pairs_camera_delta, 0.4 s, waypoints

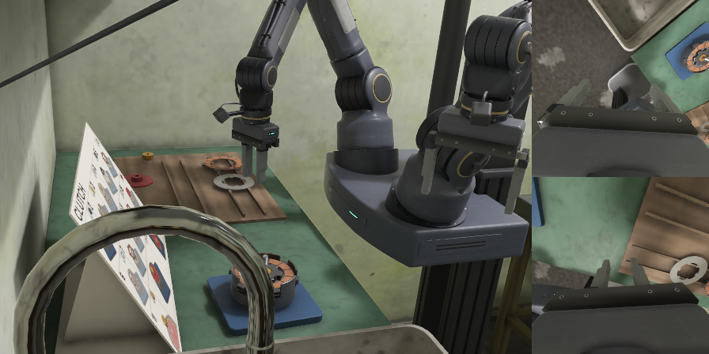R -26 -7 1329, -3 94 33, -63 -28 73, 37. L 299 26 884, -6 93 37, -88 -22 43, 110. Base. Camera 611, 6 -93 -37

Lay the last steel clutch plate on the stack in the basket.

R: position x=-33 y=-41 z=+141 rotation rx=+0.7 ry=+16.7 rz=+8.0 | L: position x=+0 y=+0 z=+0 rotation rx=-0.1 ry=+0.0 rz=+0.0
